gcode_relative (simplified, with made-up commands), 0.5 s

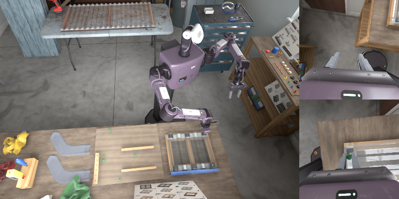R 474 26 100, 10 24 -97, 92 -38 0, 16. L 356 388 203, 35 -12 -93, -34 -94 -1, 62. Base. Camera 802 -671 1404, -50 28 -82, 46 89 2

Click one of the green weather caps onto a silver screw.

T1 G91 G1 X3.2 Y2.1 Z-1.4 A0.1 B0.0 C-0.5 S0.0
T2 G91 G1 X-0.1 Y-0.1 Z0.1
M100 (base) -0.3 -0.8 0.0
